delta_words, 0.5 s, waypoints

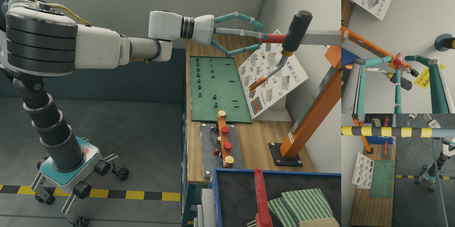R 271 321 622, 100 9 -4, 9 -100 0, 46, tips 0 -30 199, 26 14 199, -25 15 199. Base. Camera 1583, 1 72 69, 100 -2 0

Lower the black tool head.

R right 23 down 1 near 2 close 1t500500500i500499500m500500500 B500500500
